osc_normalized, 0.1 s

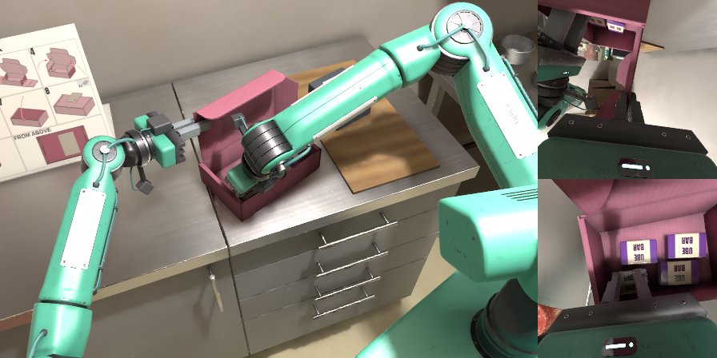R 584 32 41, 42 1 -91, 6 -100 2, 26. L 677 62 175, 4 -98 -18, 100 3 3, 5. Base. Camera 48 333 786, 54 -36 -76, -60 -80 -4

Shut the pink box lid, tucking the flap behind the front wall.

[0.005, -0.022, -0.005, 0.000, 0.000, 0.000, 0.53, 0.000, 0.000, 0.000, 0.000, 0.000, 0.000, 1.00, 0.000, 0.000, 0.000]
